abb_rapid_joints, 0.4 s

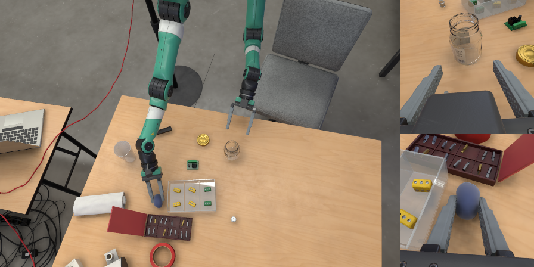R joints 53 45 31 -138 34 -55, 447 -645 23, 72 -33 -61, -42 -91 0, 32. L joints -39 16 87 16 -45 -19, 400 -191 72, 53 -69 -50, -79 -61 0, 80. Torso joints 201. Base. Camera 777 -520 1182, -38 15 -91, 55 83 -9
T_ROB_R: MoveAbsJ [53.2,44.6,30.7,-138.2,34.1,-54.7], vmax, fine, tool0;
T_ROB_R: g_MoveTo 32.1;
T_ROB_L: MoveAbsJ [-39.4,15.9,86.8,16.3,-44.7,-18.6], vmax, fine, tool0;
T_ROB_L: g_MoveTo 80.0;
Set_torso [200.8];
Set_base [0.0,0.0,0.0];

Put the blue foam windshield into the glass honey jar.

T_ROB_R: MoveAbsJ [53.2,43.5,34.5,-140.6,36.1,-51.7], vmax, fine, tool0;
T_ROB_R: g_MoveTo 31.1;
